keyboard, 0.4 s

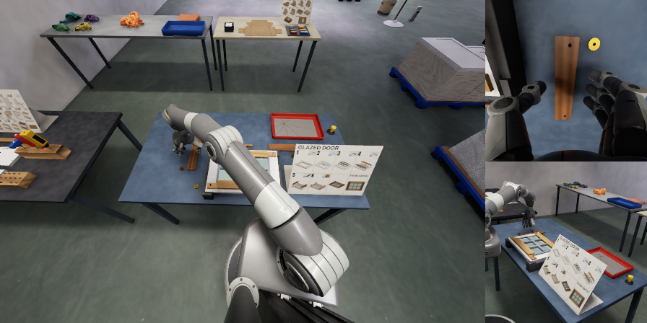R -319 794 588, 0 100 0, -100 0 2, 75, tips 0 -50 176, 30 48 178, 0 48 178, -30 48 178. Base. Head 11 57. Camera 1679, 0 84 54, 100 0 0

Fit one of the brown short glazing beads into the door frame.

> f10
